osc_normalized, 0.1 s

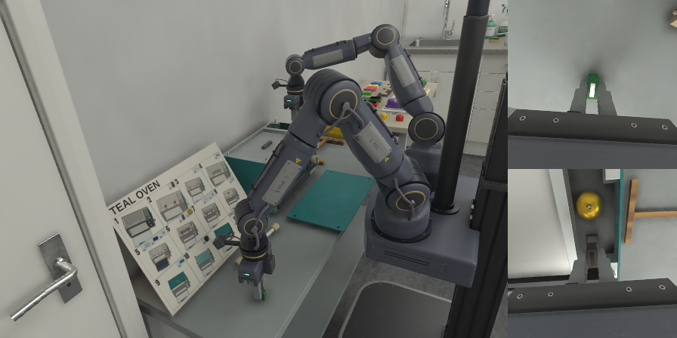R 519 -144 191, 1 0 -100, 0 -100 0, 14. L 321 502 -7, 0 0 -100, 19 -98 0, 14. Base. Camera -62 1040 667, 50 -74 -45, -85 -52 -9

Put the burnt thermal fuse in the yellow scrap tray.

[0.001, -0.003, 0.033, 0.000, 0.000, 0.000, 1.00, 0.000, 0.000, 0.000, 0.000, 0.000, 0.000, 1.00, 0.000, 0.000, 0.000]
